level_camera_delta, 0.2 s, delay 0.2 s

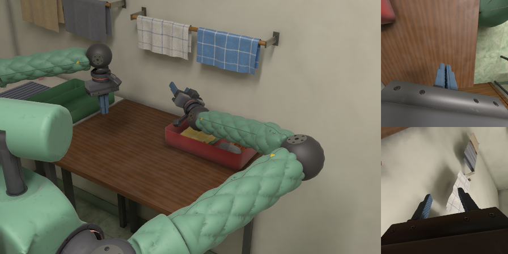R -30 682 1546, -36 -15 92, -79 -48 -39, 64. L -304 722 1431, 0 100 -1, -81 0 -59, 2. Camera 903, 1 48 88, 100 -2 0

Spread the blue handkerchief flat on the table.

R533482475512510523485 L500500500500500500504
